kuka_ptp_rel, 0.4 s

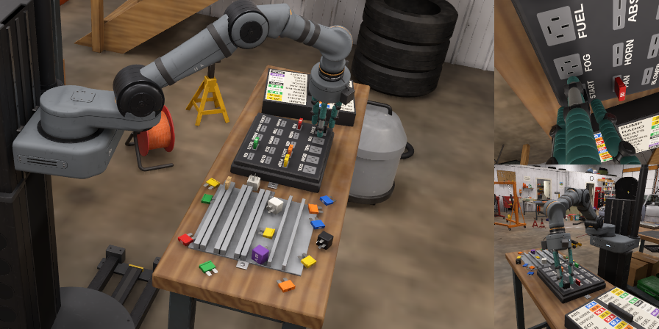R joints -4 -16 48 62 -1 71 63, 672 271 62, 6 32 -95, -93 -32 -17, 40. Torso joints 732. Base. Camera 499 -1274 927, -1 83 -55, 99 8 11

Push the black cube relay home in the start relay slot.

PTP_REL {A1 -1.94, A2 1.00, A3 -0.37, A4 -4.54, A5 -5.32, A6 5.77, A7 -0.65}
GRIP(0.0)
